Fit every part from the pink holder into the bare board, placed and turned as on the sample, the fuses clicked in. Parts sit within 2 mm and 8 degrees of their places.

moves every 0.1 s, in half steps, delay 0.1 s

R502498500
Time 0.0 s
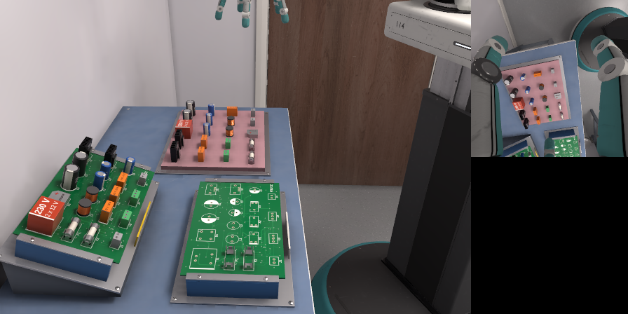C530 R510559536500600500537500407158t500410647i585472647m553573647r447573647l415472647e588439505

Ri502499499l498499499
Ri510497495l490497495
Ri519494489l481494489
Ri518494489l482494489
Ri516495489l484495489
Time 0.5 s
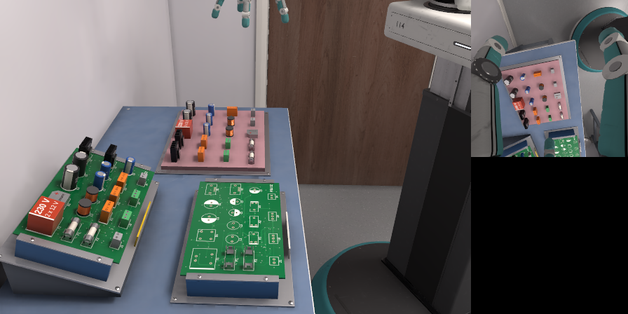C530 R510559536500600500537500407158t500410647i598468640m553573647r447573647l402468640e588439505

Ri512496491l488496491
hold
hold
hold
B501503495
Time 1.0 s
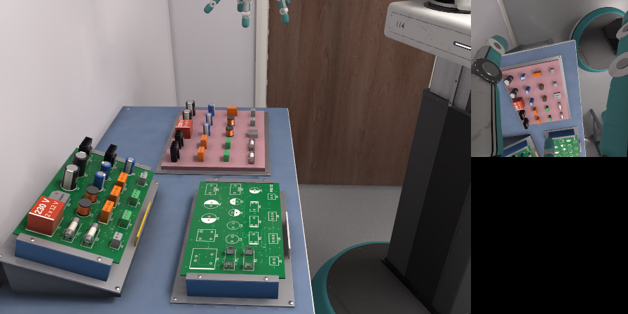C530 R510559536500600500537500407158t500410647i613463629m553573647r447573647l387463629e588439505

B505511484
B510522468
B516533453
B520540442
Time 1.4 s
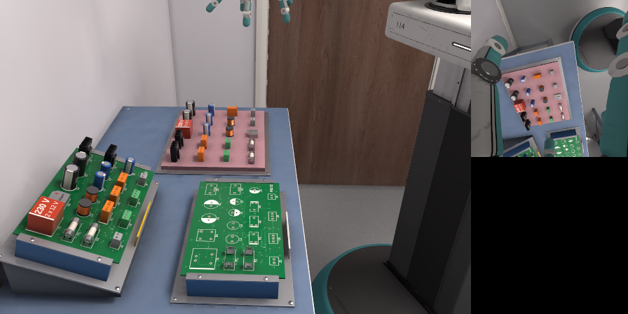C530 R513559538500600500531500405158t500410647i613463629m553573647r447573647l387463629e589439500

B522545435
B523547431
B523546431
B521542437
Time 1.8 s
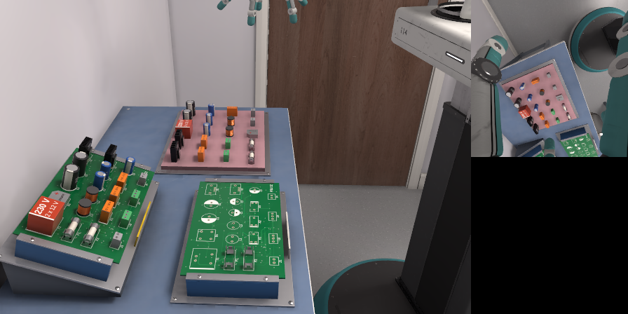C530 R519559538500600500514500401158t500410647i613463629m553573647r447573647l387463629e588439490

B518536446
B514528458
B509518473
B503507489
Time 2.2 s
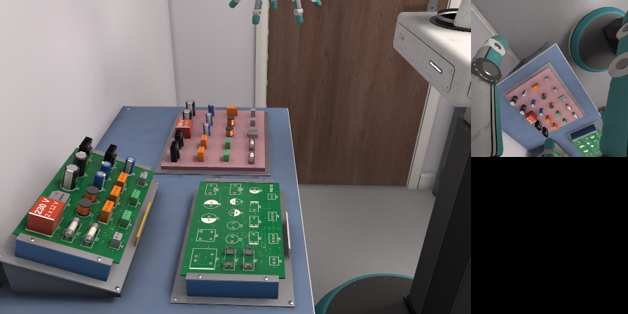C530 R525559538500600500496500400158t500410647i613463629m553573647r447573647l387463629e584439479

hold
hold
hold
hold
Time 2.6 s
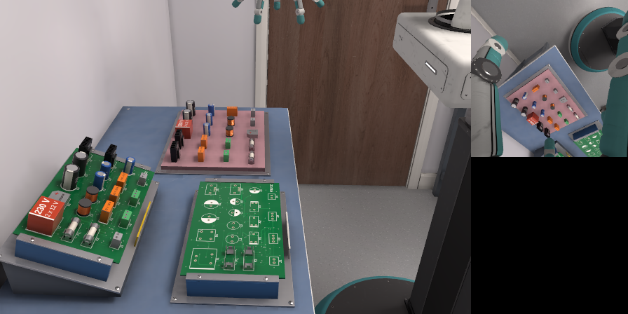C530 R526559540500600500495500400158t500410647i613463629m553573647r447573647l387463629e585439479

hold
hold
hold
hold
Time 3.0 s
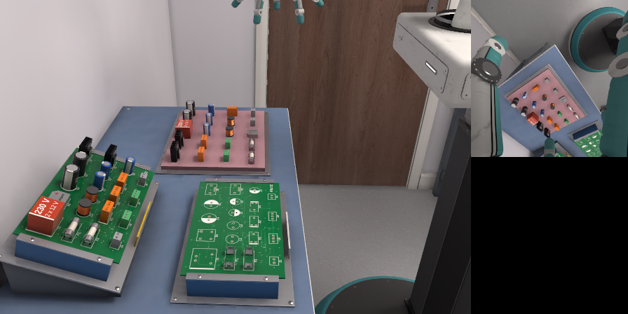C530 R526559539500600500495500400158t500410647i613463629m553573647r447573647l387463629e585439479

R492512475500518500500
R480526450500536500500
R473536431500546500500
R468540424500552500500
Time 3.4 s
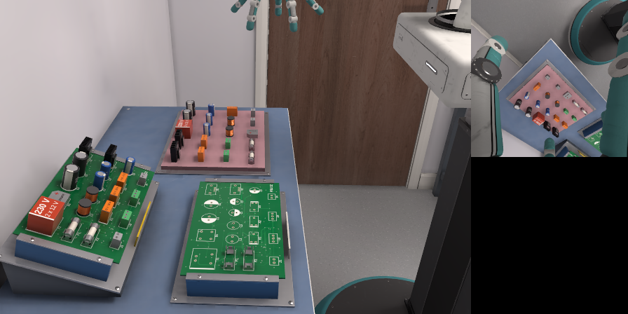C530 R523563532500600500478500403158t500410647i613463629m553573647r447573647l387463629e583439478

R467542421501554502500
R469542420501554502500
R469542422498556501500
R470540424498556501500
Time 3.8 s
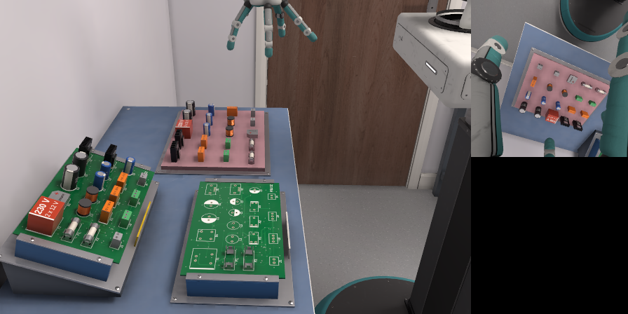C530 R515573513500600500436500423158t500410647i613463629m553573647r447573647l387463629e577440474

R473536431500550500500
R477530442501540502500
R488516468499524503500
R498504490
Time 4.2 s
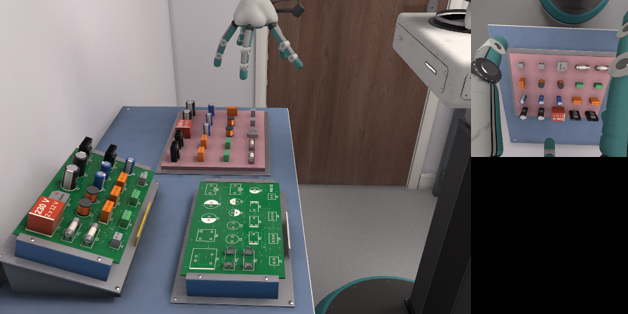C530 R510580501500600501417501445158t500410647i613463629m553573647r447573647l387463629e572442472

hold
hold
hold
hold
R504498500
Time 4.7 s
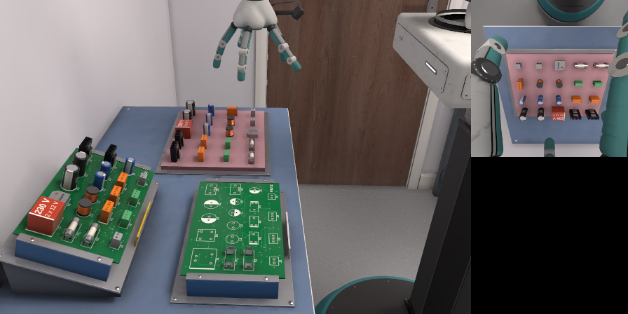C530 R509580501500600500416500445158t500410647i613463629m553573647r447573647l387463629e572442472

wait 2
R503498501
hold
R502498495
R502498467
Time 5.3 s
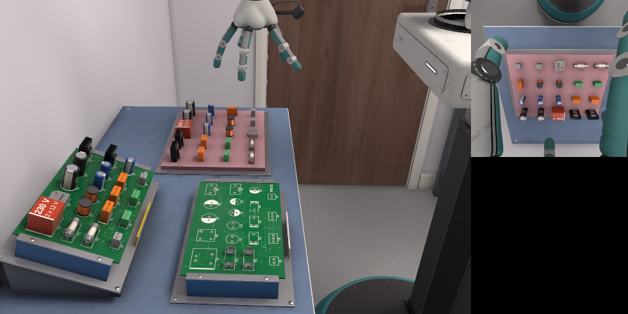C530 R510580501500600500417500445158t500410647i613463629m553573647r447573647l387463629e572442472

R500500434
R498500408
R498498397
R498498396
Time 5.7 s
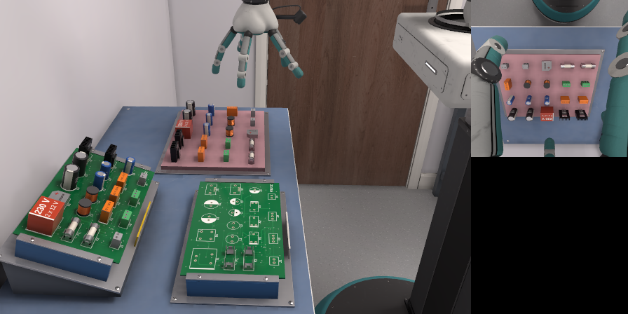C530 R509580485500600500417500445158t500410647i613463629m553573647r447573647l387463629e573440464

R498500396
R498500396
R498500396
R498500396
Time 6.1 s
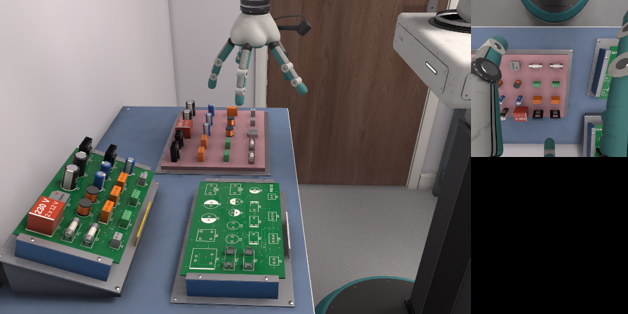C530 R508580462500600501416500445158t500410647i613463629m553573647r447573647l387463629e573439456

R498500396
R498500396
R498500396498498501500
R498498396
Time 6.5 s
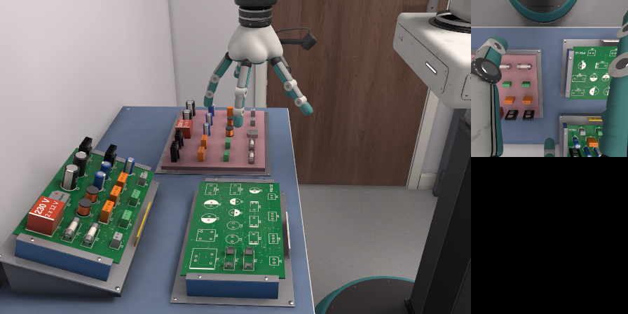C530 R507581439500600501417500445158t500410647i613463629m553573647r447573647l387463629e572440448

R498498396
R498500397
R497500398
R498500406
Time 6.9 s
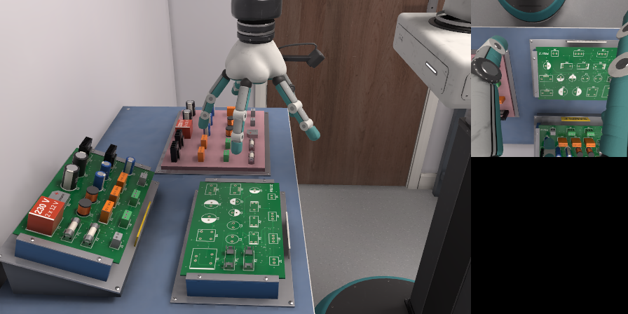C530 R507581416500600501417500444158t500410647i613463629m553573647r447573647l387463629e570442439

R500498423
R500498457
R502498488
hold
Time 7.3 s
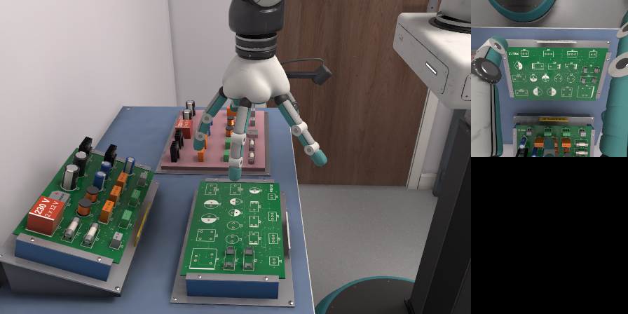C530 R506581402500600501417500444158t500410647i613463629m553573647r447573647l387463629e569444434

hold
hold
hold
R503502512499502498500
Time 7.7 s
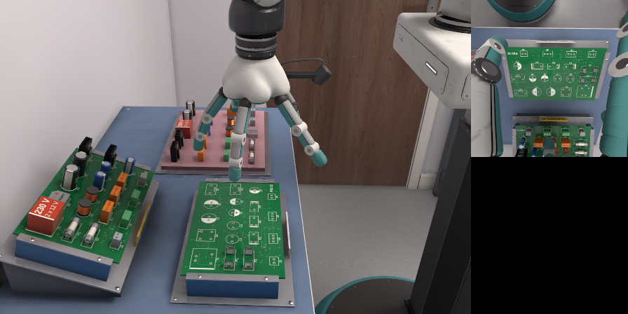C530 R506581402500600500417500444158t500410647i613463629m553573647r447573647l387463629e569444434

R502506523499506498500t500502500m499499500r501499500
R502510532500508500500t500505500m497496500r503496500
R503512535500510500500t500508500m495493500r505493500
R502514538498512501500t500510500m494492500r506492500
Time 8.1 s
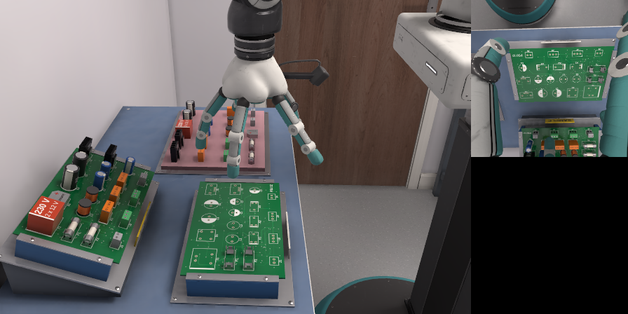C530 R506584408501600500414501449153t500415647i613463629m550568647r450568647l387463629e567444436

R503514540498512501500t500510500m494492500r506492500
R503514542500512500500t500508500m494492500r506492500
R504514543500512500500t500506500m494491500r506491500
R502514542500512500500t500505500m494491500r506491500
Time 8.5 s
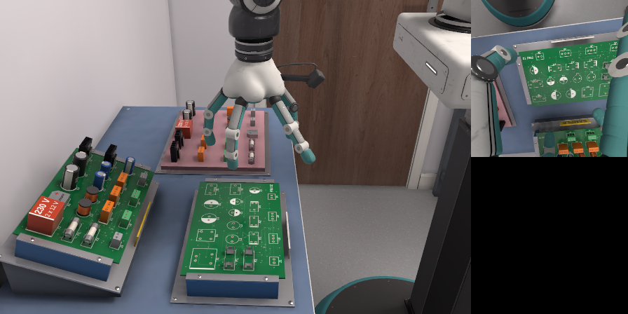C530 R506587415501600499410500456132t500426647i613463629m543560647r457560647l387463629e566444438

R502514542500512500500t500506500m494491500r506491500
R503516542500512500500t500507500m494491500r506491500
R503516542500512500500t500507500m493491500r507491500
R502514542500512500500t500508500m493491500r507491500
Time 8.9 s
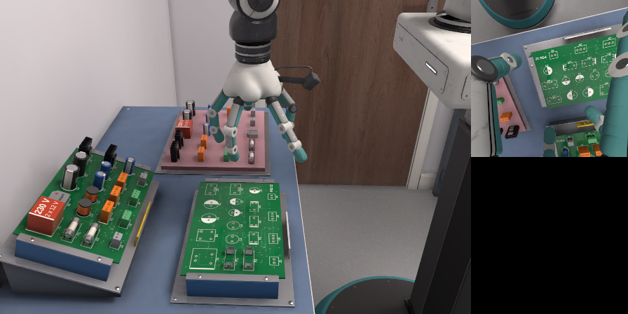C530 R506591425501600499406500466106t500434647i613463629m535548647r465548647l387463629e563445442

R502514544500512500500t500508500m493491500r507491500
R503516542500512500500t500508500m493491500r507491500
R503516542500512500500t500508500m493490500r507490500
R503514542500512500500t500509500m493490500r507490500
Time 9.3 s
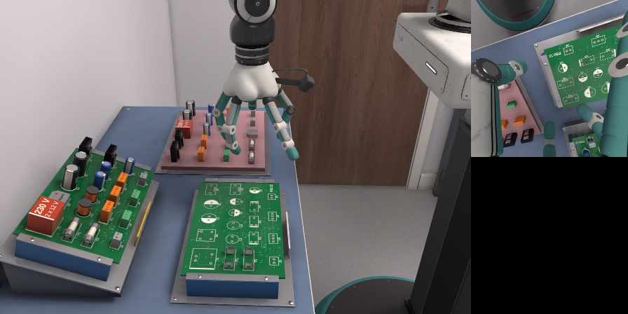C530 R506594433501600499404501473085t500443647i613463629m528539647r472539647l387463629e561446445

R502514542499512503500t500510500m493490500r507490500
R502514542499512503500t500511500m493490500r507490500
R504516543500512500500t500511500m493490500r507490500
R503516542500512500500t500511499m493490499r507490499
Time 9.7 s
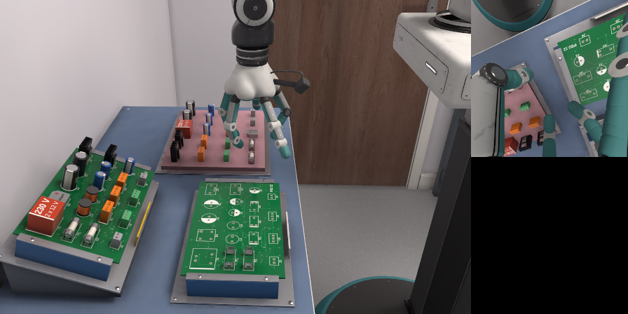C530 R506598443500600498401500484055t500457647i613463629m519526647r481526647l387463629e558448450

R503516542500512500500t500511499m493490499r507490499
R503514542500512500500t500511500m496495500r504495500
R503514542500512500500t500511500m497496500r503496500
R503514542500512500500t500511500m497496500r503496500
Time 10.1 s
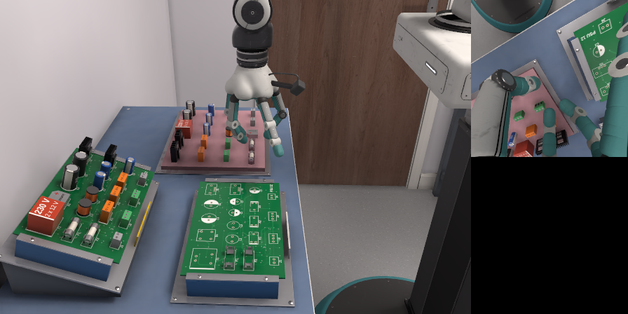C530 R507602452500600497400500493032t500471647i613463629m513517647r487517647l387463629e555450454

R502514542500512500500t500511500
R503514540500510500500t500504498m497496498r503496498
R503514535500510500500t500513493i497501502m492489493r508489493l503501502
R501510530500510500500t500502500i500501500m500501500r500501500l500500499
